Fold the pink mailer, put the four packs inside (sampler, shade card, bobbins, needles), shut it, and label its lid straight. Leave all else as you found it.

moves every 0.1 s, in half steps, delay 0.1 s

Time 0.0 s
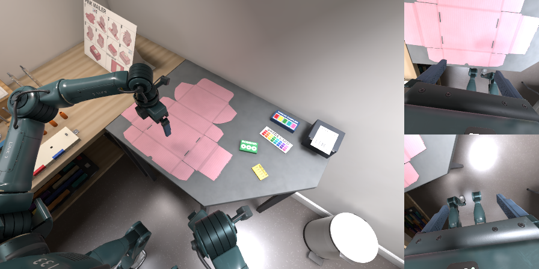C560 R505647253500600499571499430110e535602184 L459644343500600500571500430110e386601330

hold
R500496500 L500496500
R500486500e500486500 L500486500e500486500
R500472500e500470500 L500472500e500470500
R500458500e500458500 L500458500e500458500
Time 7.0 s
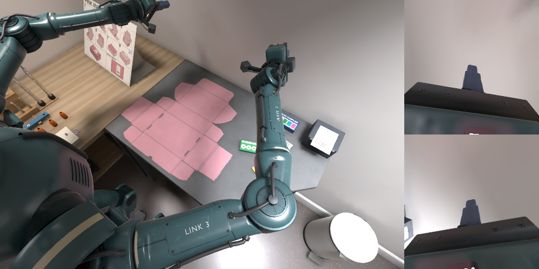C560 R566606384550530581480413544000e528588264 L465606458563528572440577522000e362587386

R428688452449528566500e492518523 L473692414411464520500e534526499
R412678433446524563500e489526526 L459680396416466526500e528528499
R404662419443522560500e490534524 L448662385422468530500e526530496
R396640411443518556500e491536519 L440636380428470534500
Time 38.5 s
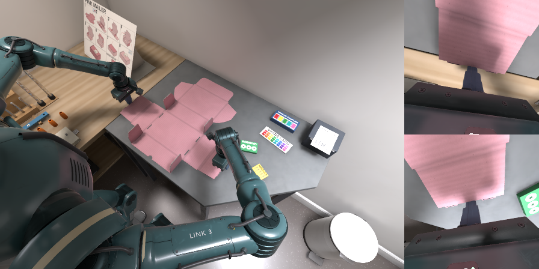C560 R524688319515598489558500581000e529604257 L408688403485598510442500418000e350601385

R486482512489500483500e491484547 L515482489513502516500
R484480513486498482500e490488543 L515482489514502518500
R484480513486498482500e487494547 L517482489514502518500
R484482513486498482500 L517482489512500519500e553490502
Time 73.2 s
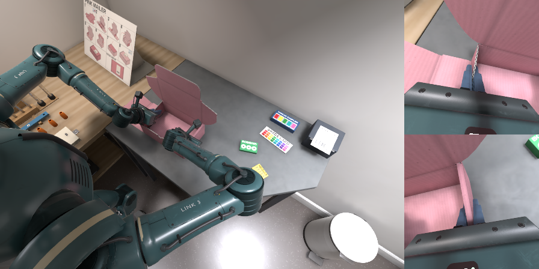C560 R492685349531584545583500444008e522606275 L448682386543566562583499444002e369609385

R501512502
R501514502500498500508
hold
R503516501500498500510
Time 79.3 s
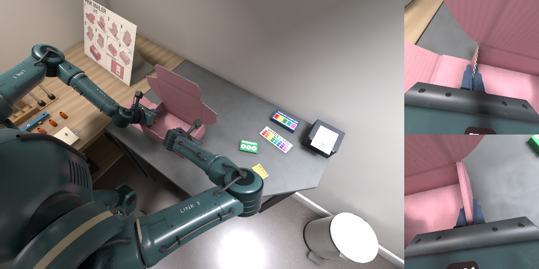C560 R491686349529585544583500445008e522606275 L448682386543566562583500444002e369608384

R500536504
R500528504
R502518504
R503512503503500497508
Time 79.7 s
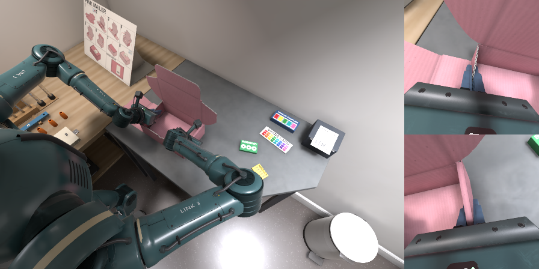C560 R491686349529585544583500445008e522607275 L448682386543566562583500444002e369609384

R503510503
R502510504504500498510
R502512504503500497504
hold
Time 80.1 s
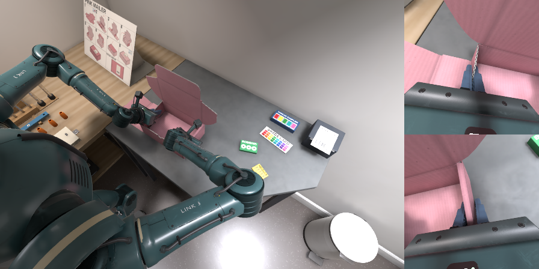C560 R491685349529585545583501445019e522607274 L448682386543566562583500444002e369609384

R503520501
R503526501e497508503
R503530501
R503534501501500497500
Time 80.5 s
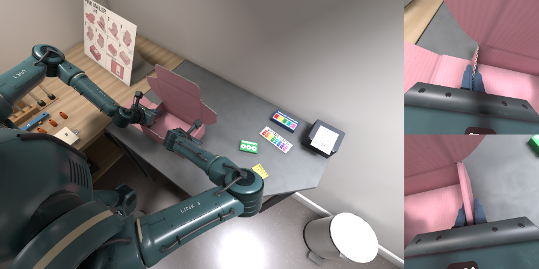C560 R491686349529584545584501445013e522606274 L448682386543566562583500444002e369609384

R503540501
R504542500501500497487
hold
R507536501502502495500
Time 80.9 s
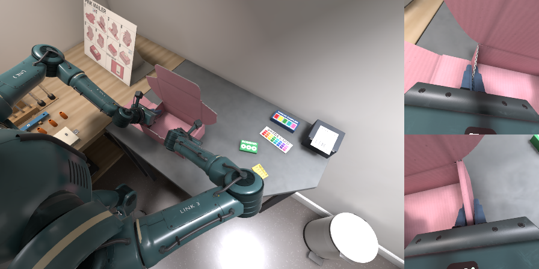C560 R491686349528585544584501445010e522606275 L448682386543566562583500444002e369609384

R505536502
hold
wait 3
R503526503
R503516503
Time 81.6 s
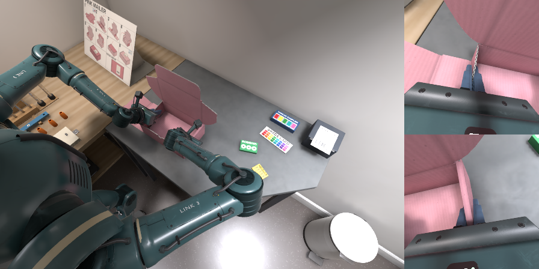C560 R491686349529585544583500445009e522606275 L448682386543566562583500444002e369609384

R503506503
R503498503
R505502502
R507510501
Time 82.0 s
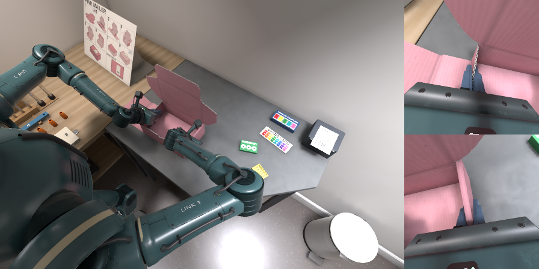C560 R491686349529585544583500445009e522607275 L448682386543566562583500444002e369609385

R509518501
R509524501505500496508
R511526500
R511526500505500496510
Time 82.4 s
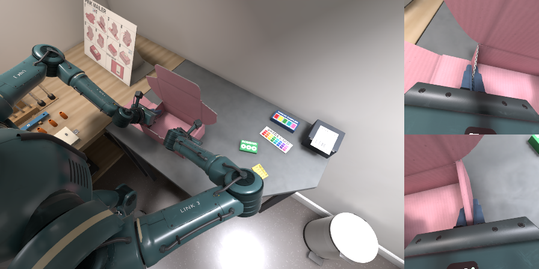C560 R491686349529585544583500445009e522607274 L448682386543566562583500444002e369608384

R511526500505500496504
R510528498
R510532498e497514499
R510536498e496514502
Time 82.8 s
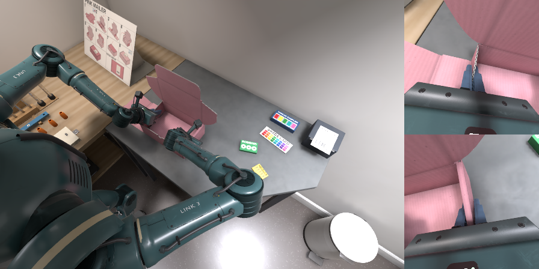C560 R491686349529585544583501445013e522607274 L448682386543566562583500444002e369609384

R510538498
R510542498
R510546498
R511546500504500494487
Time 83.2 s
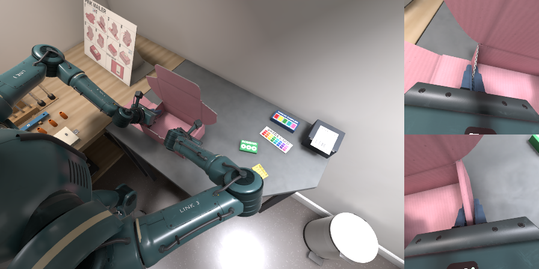C560 R491686349528585544583501445013e522606275 L448682386543566562583500444002e369609384

R509542501
R505538502
hold
hold
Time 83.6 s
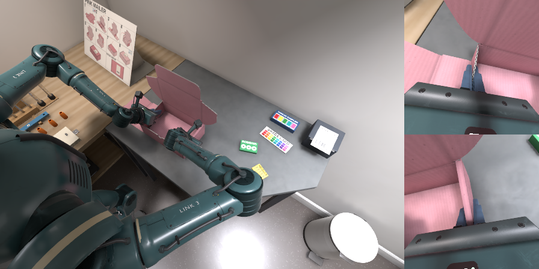C560 R491686348528586543583500445009e522606275 L448682386543566562583500444002e369609384

R503516503
R503496503507500495510
R503492503
R504490505507500495513
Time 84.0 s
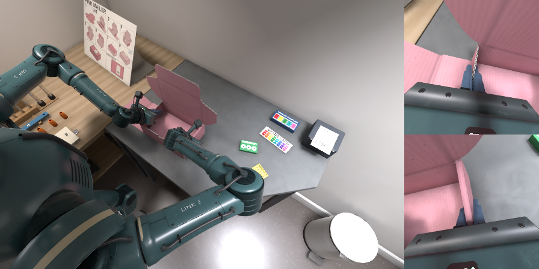C560 R491685349529585544583500445017e523606274 L448682386543566562583500444002e369609385

hold
R502500504
hold
hold
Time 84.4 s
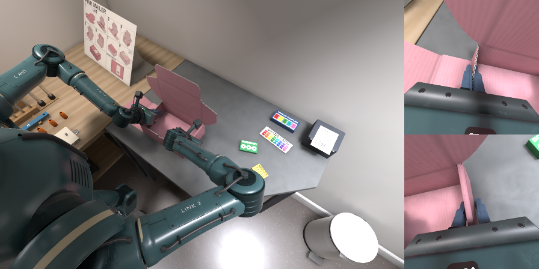C560 R492685349530584545583500445022e523606274 L448682386543566562583500444002e369609385

hold
R501504502500500500494
R501504502500500500488
R501506502
hold
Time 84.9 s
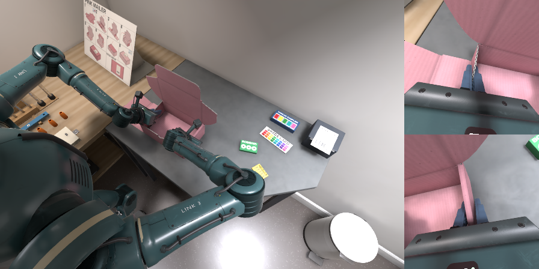C560 R491685349530584546583500445010e523606274 L448682386543566562583500444002e369608385

R503506501
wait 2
R503514501
R503522501
R503530501
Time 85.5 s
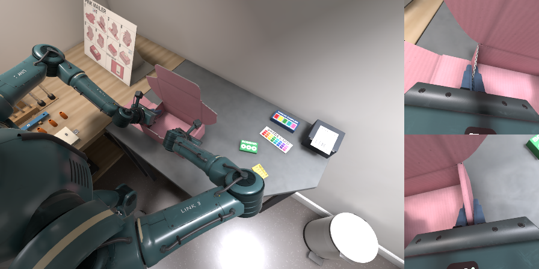C560 R491685349530584546583501445010e523607274 L448682386543566562583500444002e369608384

R503536501e494512507
R503540501
R503542501
R505546502
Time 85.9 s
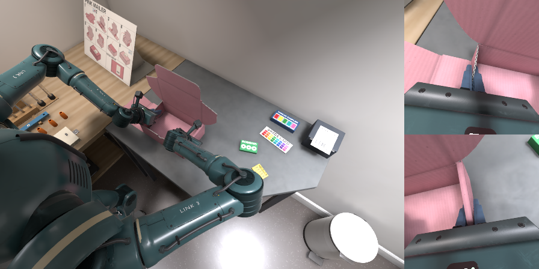C560 R491686349529585545583501445010e522606275 L448682386543566562583500444002e369608384

R505550502
R505550502
hold
hold
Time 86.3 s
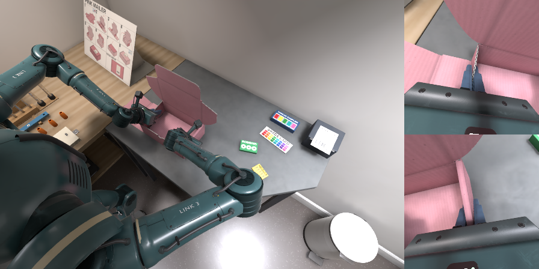C560 R491686348528585544583501445011e522606275 L448682386543566562583500444002e369608384

hold
hold
R506546504506500493503
hold
R506544504506500493495
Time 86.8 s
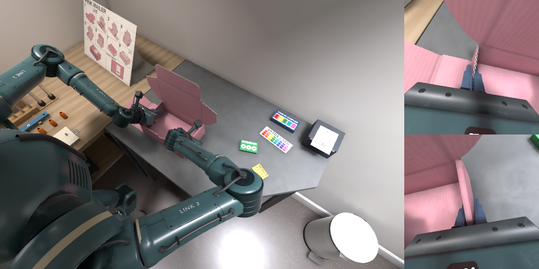C560 R491687348527586544583502445013e522606275 L448682386543566562583500444002e369609384

hold
R508542503
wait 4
R506540504506500493497
R506538504
R506534504
R506532504
R506530504
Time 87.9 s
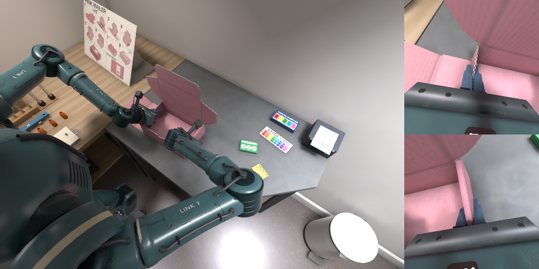C560 R491687348527586543583501445009e522606275 L448682386543566562583500444002e369609384

hold
R506528504
R506526504
R506524504
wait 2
R505518507 L496520502502498499500
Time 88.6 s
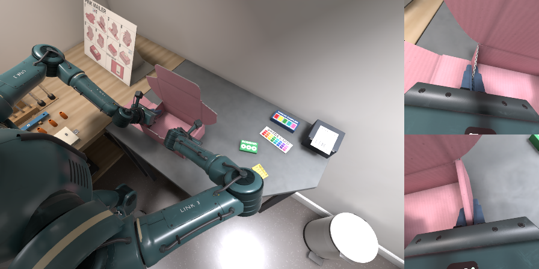C560 R491687348528586543583501445009e522606275 L448682386543566562583500444002e369608384

R505512507 L496516502500498500500
R505506507 L498512501499498503500
R505500507508500494504 L499508498497498503500
R505494507 L499504498495498504500
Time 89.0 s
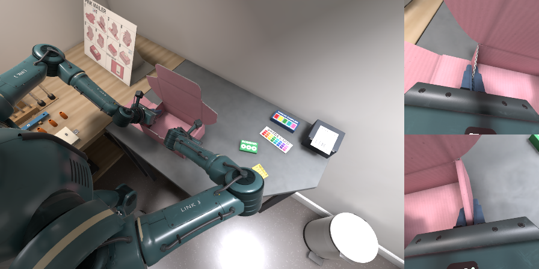C560 R491686348528586543583500445010e522606275 L448682386541567562583500444002e369608385

R505490507 L500500496495498504500
R503496503
L501502497498500501500
R500500500501500497497
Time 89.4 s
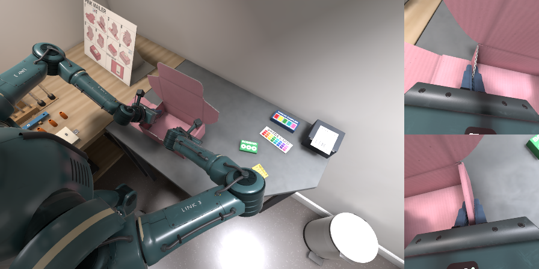C560 R492685349529584545583501445013e523606274 L449682385539570560583500445002e370607385

hold
hold
hold
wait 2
R499502503500500500497 L500502500504500498500
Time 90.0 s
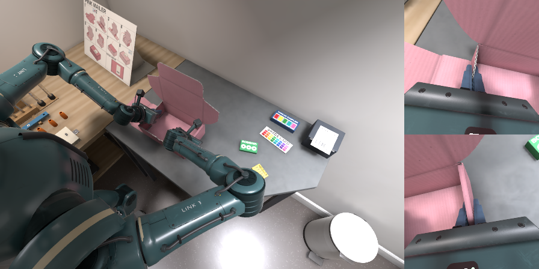C560 R492685349530584545583500445011e523606274 L449682385539570560583500445002e370607385

R499504503500500500507 L500502500505500496500
L501502502507500495500
R498504501 L503502501508502494500
hold
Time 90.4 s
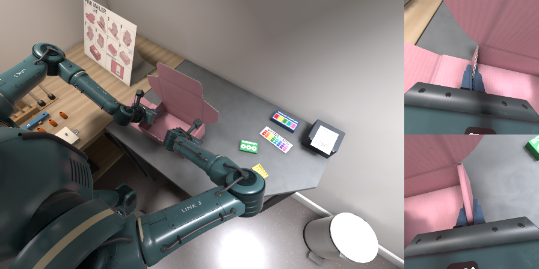C560 R492684349530584546584500445009e523606274 L448682385540569561584500445002e370608385

R498508501 L503504501
R498516501
R498526501e494512507
R498536501e493514509
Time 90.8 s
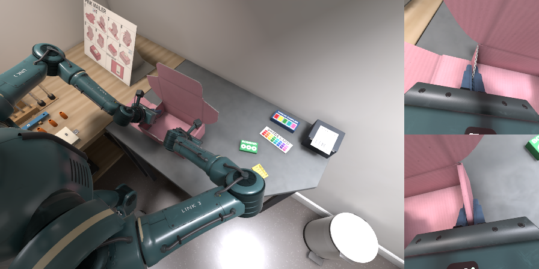C560 R492685349530584546584500445009e523606274 L448682385540569561584500445002e370608385

R498542501
R500540500
hold
hold
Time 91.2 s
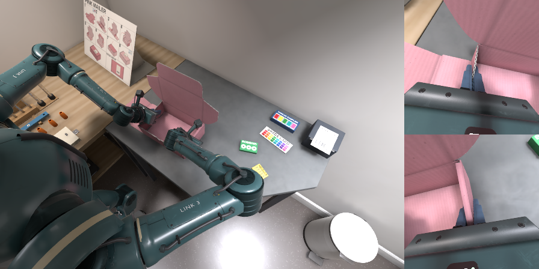C560 R492686349529585544584500445010e522606275 L448682385539569561584500445002e370608385

hold
hold
hold
hold
